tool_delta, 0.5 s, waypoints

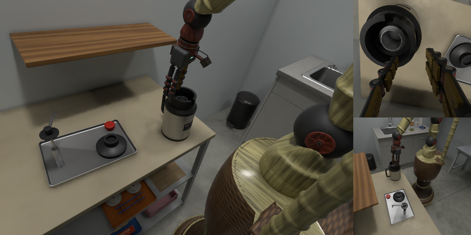R 56 413 645, -9 99 12, -56 4 -83, 51. Base. Camera 1454, 10 65 75, 99 -16 0

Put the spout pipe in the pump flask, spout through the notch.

R463590499512476437500 B500500500
